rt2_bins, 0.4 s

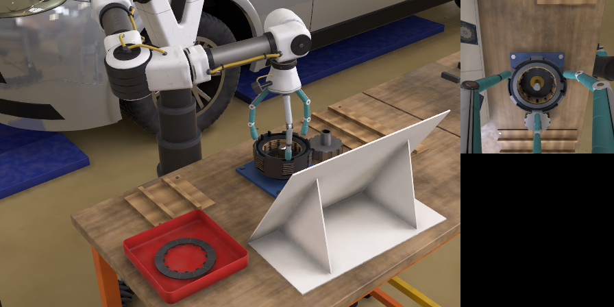R 494 -73 100, 0 0 -100, -79 61 0, 129, tips 0 -72 200, 61 36 200, -61 35 199. Base. Camera 1372 -1108 906, -61 59 -53, 71 71 -3

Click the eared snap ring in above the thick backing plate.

0 128 128 127 128 128 128 28 128 122 128 133 131 128 123 131 128 128 128 128
